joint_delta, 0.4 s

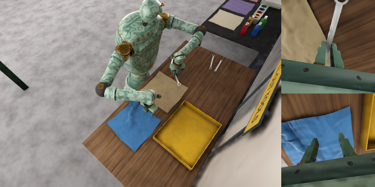R joints 81 75 -73 110 -130 110 -92, 448 -399 105, 0 0 -100, 100 0 0, 48. L joints 97 19 -99 114 113 -98 87, 392 32 66, -1 0 -100, 62 78 -1, 12. Torso joints 263. Base. Camera 760 -791 1106, -38 40 -83, 77 64 -5

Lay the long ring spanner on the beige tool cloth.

R499500500500500499500500 L471444554437525439223488 B500500500
